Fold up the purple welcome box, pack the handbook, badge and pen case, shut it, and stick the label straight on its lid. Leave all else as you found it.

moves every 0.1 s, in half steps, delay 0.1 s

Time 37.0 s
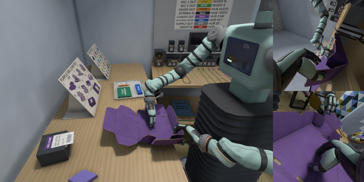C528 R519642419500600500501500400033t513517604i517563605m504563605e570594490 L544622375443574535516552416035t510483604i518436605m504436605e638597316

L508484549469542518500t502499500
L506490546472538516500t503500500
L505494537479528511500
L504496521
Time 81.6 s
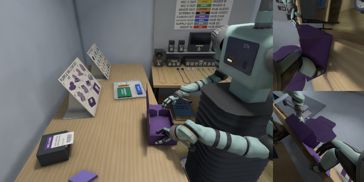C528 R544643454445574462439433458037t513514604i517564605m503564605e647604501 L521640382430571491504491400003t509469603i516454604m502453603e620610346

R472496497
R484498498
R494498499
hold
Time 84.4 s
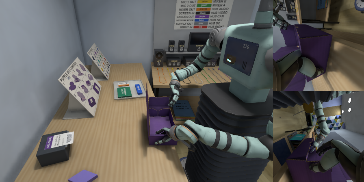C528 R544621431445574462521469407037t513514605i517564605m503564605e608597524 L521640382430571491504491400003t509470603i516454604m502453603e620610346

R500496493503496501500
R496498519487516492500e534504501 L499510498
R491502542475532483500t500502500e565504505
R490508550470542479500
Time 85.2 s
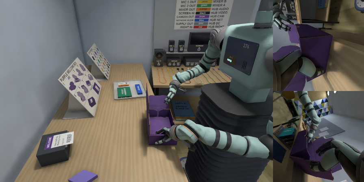C528 R542624444445574462480444420035t513516604i517564605m503564605e624598524 L521640382430571490505491400003t509470603i516454604m502453603e620610346

R511484546491514494500t500499500e536480522
R512470552e525466539
R508464552
R502476532
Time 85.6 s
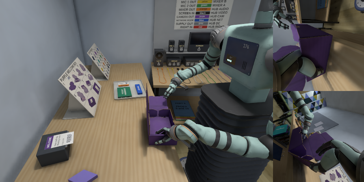C528 R544620455445574462470440426036t513515604i517564605m503564605e632594529 L521640382430571490505491401003t509470603i516454604m502453603e620610346

R499492510
hold
hold
R487502546483498470500t500497500i500503500m500503500e496488512
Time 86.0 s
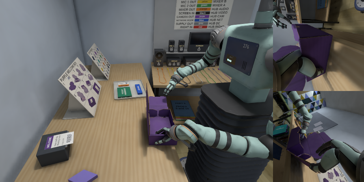C528 R544618458445574462471440426036t513515604i517564605m503564605e633590533 L521640382430571490505491401003t509470603i516454604m502453603e620610346

R478508591468496447500t500496500i500504500m500504500e486478523
R476528577473490465500e486506497
R481552541483486492500
R489552502491486504500
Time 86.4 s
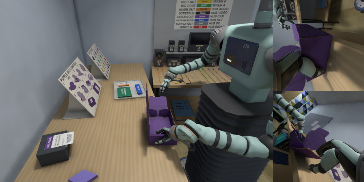C528 R541623472466577446460436435043t513512604i517567605m503567605e631589534 L521640382430571490505491401003t509470603i516454604m502453603e620610346

R492538474495490503500
R495520456
R493504445498494501500
R468490437484470505500
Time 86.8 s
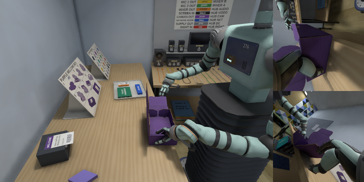C528 R540631466468574440465432435043t513512604i517567605m503568605e627596526 L521640382430571490505491401003t509470603i516454604m502453603e620610346

R444478432469448511500
R440470434471452510500
R453470440483466504500e403510451
R467478443494476502500
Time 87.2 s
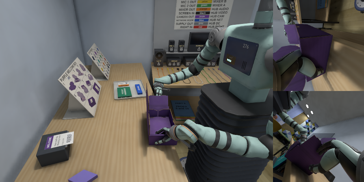C528 R530626451486559420490419442043t513511604i517567605m503568605e605601518 L521640382430571490505491401003t509470603i516454604m502453603e620610346

R473484444499482503500
R476494449501488504500
R482502454501496504500
R488508460501502504500
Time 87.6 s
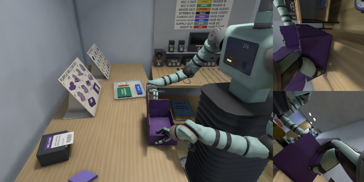C528 R524624438495557418500418443043t513511604i518567605m503568605e590601507 L521640382430571490505491400003t509470603i516454604m502453603e620610346

R492512462503506505500
R493510471517510508500i500502500
R494508480532512508500
R496510486538516514500
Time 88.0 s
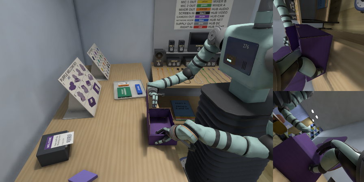C528 R522627432487566426500425434044t513511604i518568605m503568605e591602506 L521640382430571490505491401003t509470603i516454604m502453603e620610346

R498512487538520521500
R501514487540522524500
R501516487541520526500t500500501
R500518488540516529500i501498500
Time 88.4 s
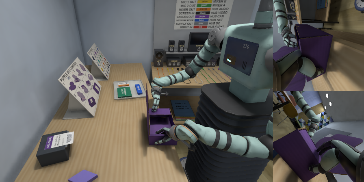C528 R522630431467579448500445417045t513511604i518569605m503568605e595602509 L521640382430571490505491401003t509470603i516454604m502453603e620610346

R498518489537514528500
R497510492524508518500i501498500
Ri500498500
hold
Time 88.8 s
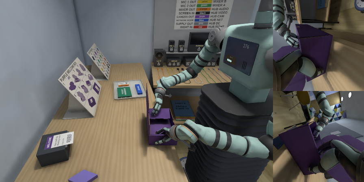C528 R521633430451581468500464407045t513510605i518568605m503568605e597603510 L521640382430571490505491400003t509470603i516454604m502453603e620610346

R499500498502500499500
Rt500501499
Ri500498500
R499502498504500502500t500500499i500499500m500497500
